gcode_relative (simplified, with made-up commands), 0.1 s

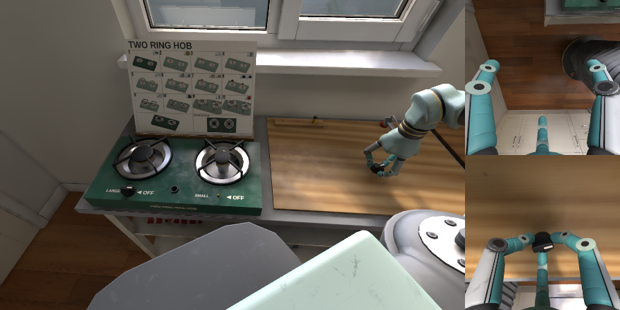R 251 -630 49, 0 0 -100, -87 -49 0, 30, tips 0 -23 146, 21 11 146, -20 11 146. L 419 368 287, 0 0 -100, 0 -100 0, 142, tips 0 82 147, 71 -41 147, -71 -41 147. Base. Head -25 49. Camera 94 -35 561, 59 -28 -75, -43 -90 0

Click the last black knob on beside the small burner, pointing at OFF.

T1 G91 G1 X6.4 Y17.5 Z19.5 A0.0 B-0.1 C-1.0 S15.0
